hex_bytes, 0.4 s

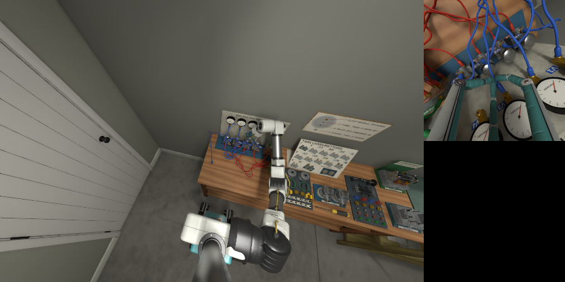R 305 963 617, -7 93 35, -20 -36 91, 1, tips 0 -5 199, 10 3 200, -5 0 199. Base. Camera 1184, 0 86 51, 100 0 0

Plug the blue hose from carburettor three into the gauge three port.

7E38557B2800800800C77800800800800800800800800800800800800
